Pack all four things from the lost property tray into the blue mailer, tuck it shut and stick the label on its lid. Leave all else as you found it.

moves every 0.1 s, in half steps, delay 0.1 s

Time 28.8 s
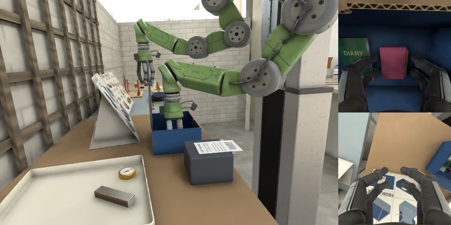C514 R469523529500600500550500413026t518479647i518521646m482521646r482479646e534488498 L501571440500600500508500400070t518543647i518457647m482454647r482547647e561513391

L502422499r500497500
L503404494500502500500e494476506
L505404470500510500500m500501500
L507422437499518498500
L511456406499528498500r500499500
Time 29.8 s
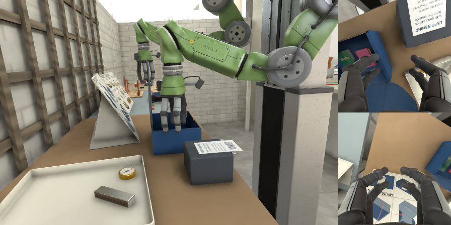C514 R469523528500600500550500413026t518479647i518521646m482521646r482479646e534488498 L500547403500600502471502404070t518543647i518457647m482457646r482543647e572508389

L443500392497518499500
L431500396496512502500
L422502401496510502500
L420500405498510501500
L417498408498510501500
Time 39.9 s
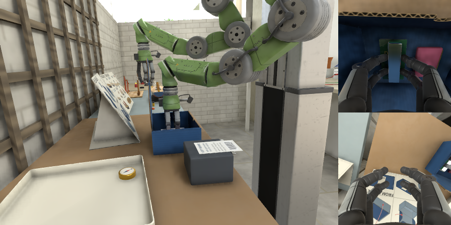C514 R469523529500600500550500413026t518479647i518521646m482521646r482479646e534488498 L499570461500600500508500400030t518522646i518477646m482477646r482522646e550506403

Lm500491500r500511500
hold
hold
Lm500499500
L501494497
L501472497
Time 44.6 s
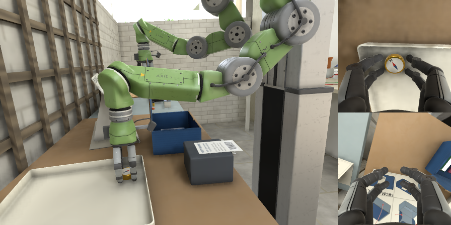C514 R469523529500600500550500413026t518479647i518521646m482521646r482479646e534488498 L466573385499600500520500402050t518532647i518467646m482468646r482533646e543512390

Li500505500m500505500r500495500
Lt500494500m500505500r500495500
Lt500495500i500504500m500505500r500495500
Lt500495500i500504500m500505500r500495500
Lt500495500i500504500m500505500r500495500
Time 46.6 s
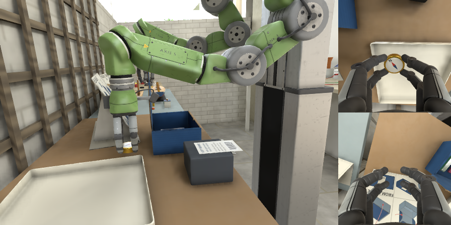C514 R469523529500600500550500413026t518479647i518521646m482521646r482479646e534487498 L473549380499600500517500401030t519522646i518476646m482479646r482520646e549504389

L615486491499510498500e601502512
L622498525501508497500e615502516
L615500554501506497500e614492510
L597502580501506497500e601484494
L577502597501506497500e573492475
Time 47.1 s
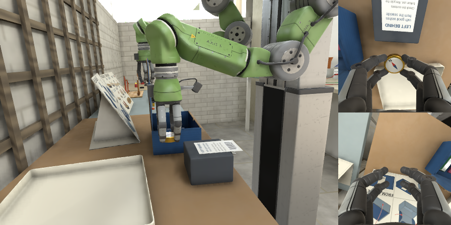C514 R469523529500600500550500413026t518479647i518521646m482521646r482479646e534488498 L501547389499600499510500401030t519522646i518476646m482479646r482520646e577503391

L549502612e528496460
L522502622502502499500e486494462
L497500626e448496480
L483502625
L475502624
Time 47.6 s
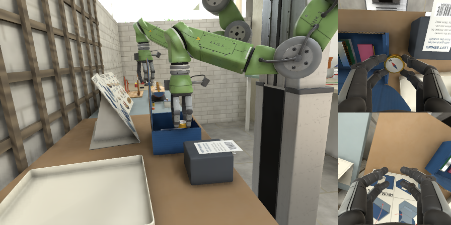C514 R469523528500600500550500413026t518479647i518521646m482521646r482479646e534488498 L505548420499600499508499400030t519522646i518476646m482479646r482520646e572502385

L477502614
L483510586
L491516555
L497512524
L501504506
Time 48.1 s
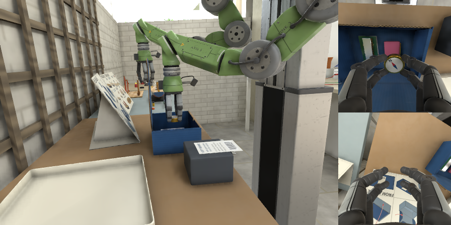C514 R469523529500600500550500413026t518479647i518521646m482521646r482479646e534488498 L501550439499600499508499400030t519522646i518476646m482479646r482520646e560502392

hold
hold
L499526498502500499500
L499552498
L502568499
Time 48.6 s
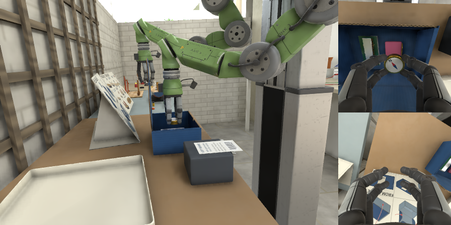C514 R469523529500600500550500413026t518479647i518521646m482521646r482479646e534488498 L501556439500600500508500400030t519522646i518476646m482479646r482520646e560505392

L502570499
L504560498500502500500
L504542498
L502520499
hold
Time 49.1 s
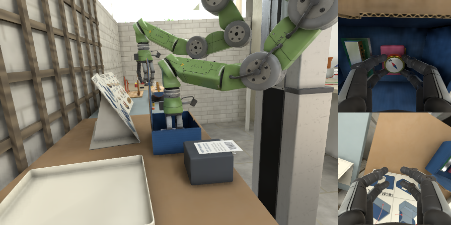C514 R469523529500600500550500413026t518479647i518521646m482521646r482479646e534488498 L501569439500600500507500400030t519522646i518476646m482479646r482520646e561509391

L502500499
hold
Lt499491497i501513496m501514495r501488496
Lt500497499i500505499m500505499r500496499
Lt500501500i500499500m500499500r500501500
Lt500501500r500501500
Lt500501500i500498500m500498500r500501500
Lt500502500i500498500m500497500r500502500
Lt500505500i500494500m500492500r500507500
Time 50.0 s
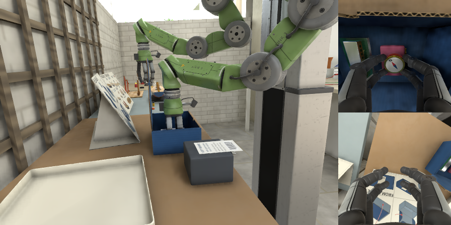C514 R469523529500600500550500413026t518479647i518521646m482521646r482479646e534488498 L501569439500600500508500400035t519525646i518474646m482477646r482522646e561509391

Lt499507500i500492500m500491500r500510500
Li500492500m500491500r500510500
Lt500502500i500493500m500493500
L502496499i500495501m500495501r500501501
L502474499
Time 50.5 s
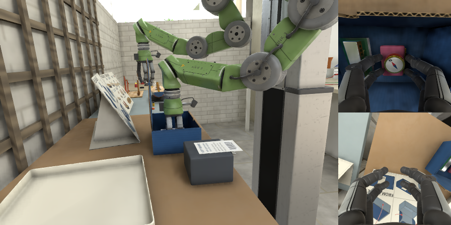C514 R469523529500600500550500413026t518479647i518521646m482521646r482479646e534488498 L501569439500600500507500400051t519531646i518464646m482466646r482533646e561509391

L502444499i500502500m500501500
L502416499i500506500m500503500
L502400499m500504500r500499500
L502408499
L502428499
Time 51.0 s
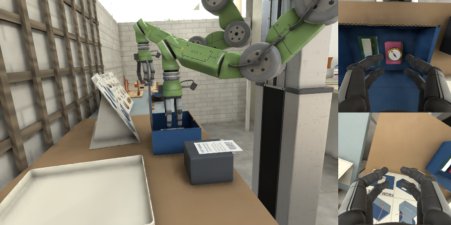C514 R469523529500600500550500413026t518479647i518521646m482521646r482479646e534488498 L501549439500600500507501400046t519531646i518468647m482468647r482531647e560502392

L502460499
hold
hold
hold
B499500500
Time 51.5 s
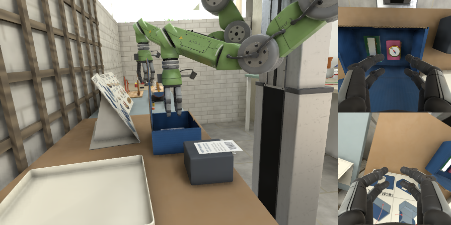C514 R469523529500600500550500413026t518479647i518521646m482521646r482479646e534488498 L501544439500600500507500400046t519531646i518469647m482469647r482531647e559499392

B493498500
B482495500
B468492500
B456489499
B446487499
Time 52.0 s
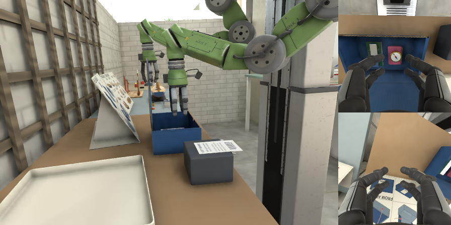C514 R479523532501600500549500413026t518479647i518521646m482521646r482479646e546488502 L511544443501600500507500400046t519531646i518469647m482469647r482531647e571499396

B441485499
B438484500
B440485500
B445486499
B452488499
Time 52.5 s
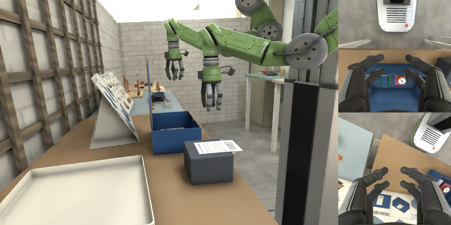C514 R512523544500600500549500413026t518479647i518521646m482521646r482479646e576488513 L543544454500600500507500400046t519531646i518469647m482469647r482531647e601499407

B462490500
B475494500
B488497500
hold
hold
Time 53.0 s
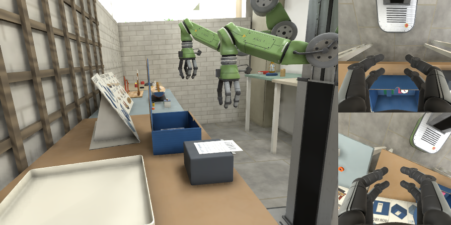C514 R524522548500600500549500413026t518479647i518521646m482521646r482479646e588488517 L555544458500600500507500400046t519531646i518469647m482469647r482531647e613499411

hold
hold
hold
hold
hold
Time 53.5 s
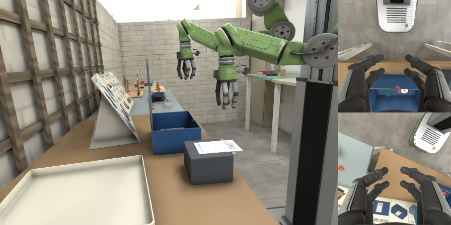C514 R523523547500600500549500413026t518479647i518521646m482521646r482479646e588488517 L554544458500600500507500400046t519531646i518469647m482469647r482531647e613499411

hold
hold
hold
R491496487498492501500 L488488482501508502500t500496500i500504500m500505500r500495500
R480494475495484503500 L475474461503518505500t500490500i500505500
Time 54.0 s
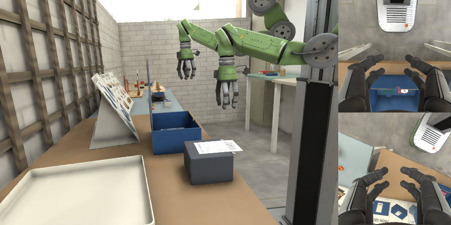C514 R521523546500600499551500414026t518479647i518521646m482521646r482479646e587487517 L553543457500600500505500400045t519530646i518470647m482470647r482530647e613499411

R468492461493476504500 L461460439506528506500t500495500i500505500m500505500r500494500
R460492451491470505500 L449452425506536506500t500495500i500505500m500505500r500494500
R449488443490464507500 L440446417506540506500t500498500i500505500m500505500r500494500
R445488439489462508500 L436444414505542509500t499500500i500501500m500501500r500498500
R441490436488460507500 L435444412506542511500t500496499i500506498m500506498r500493498
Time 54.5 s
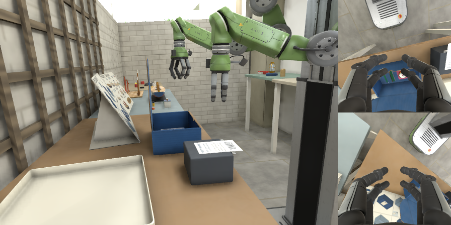C514 R510521533497600491573496432026t518479647i518521646m482521646r482479646e580486516 L539531438495600507473506404030t519522646i518477647m482477647r482522647e610497411

R442488438488458507500 L434448415506544511500t500499500i500502500m500502500r500499500
R444488437489458508500 L429450418506546511500t500496499i500506498m500506498r500494498
R444488437489460508500 L424452421507550510500t500493498i500511497m500511497r500489496
R443488435486460508500 L416458423507554510500t500501501i500499501m500499501r500502501
R441488436486460508500 L408464429507558512500r500505502
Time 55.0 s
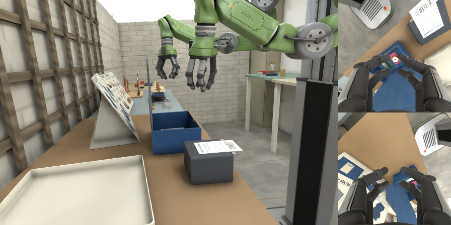C514 R494518516498598479593494464026t518479647i518521646m482521646r482479646e567483516 L519518417492598518434509425015t519516645i518485644m482485644r482513644e593490408

R441488436489460508500 L400476440509562513500
R442488438489460508500e449464489 L394484450510566515500e394468466
R448490441489462508500 L392492460510564515500i500499500e392466467
R455490449489468508500 L397496469510560515500e394466468
R465494460491474505500 L418502478507550512500e415470473
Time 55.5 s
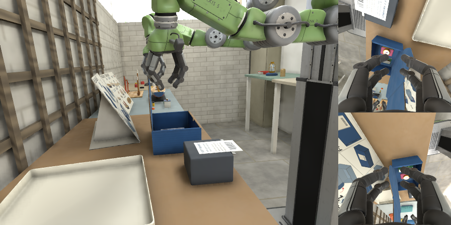C514 R479516500502595469600498499026t518479647i518521646m482521646r482479646e553476513 L492515404497595531403505474026t519521647i518479647m482479647r482521647e566481399

R473490471494480506500 L440496485504538512500e440470480
R487494484 L469498494502520508500
L492498502
R505496502498500501500
R505498502
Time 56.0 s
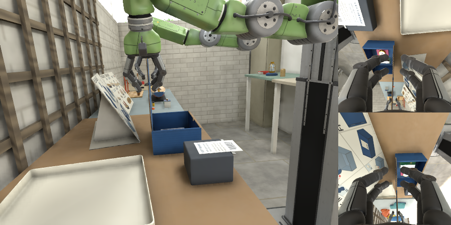C514 R475515496503594466600500508026t518479647i518521646m482521646r482479646e549475512 L483515401498594534400500492026t519521647i518479647m482479647r482521647e558476396

hold
hold
hold
hold
L504498503
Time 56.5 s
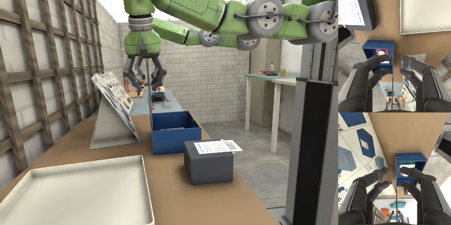C514 R475515496503594466600500508026t518479647i518521646m482521646r482479646e549475512 L483515401497594534400500492026t519521647i518479647m482479647r482521647e557477397

hold
hold
hold
hold
R506520494 L506512506
R510540490 L508526511
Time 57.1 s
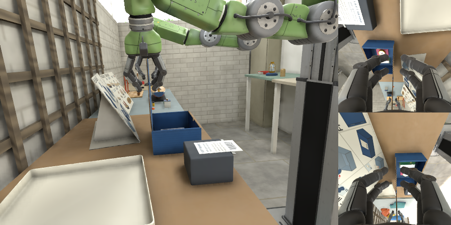C514 R475515496503594466600500508026t518479647i518521646m482521646r482479646e549476512 L483515402497594534400500492026t519521647i518479647m482479647r482521647e558477397

R510554485 L508538516500502500500
R506556481e508526489 L505542518
R505556479e506526490 L502540517e500518504
R504546482 L500532513
R503526489 L502518508
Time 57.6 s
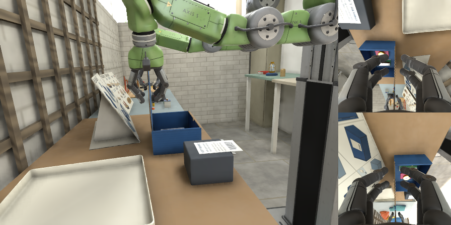C514 R477530491503594466600500508026t518479647i518521646m482521646r482479646e551484510 L483525406498594534400500492026t519521647i518479647m482479647r482521647e559483399

hold
hold
hold
hold
hold
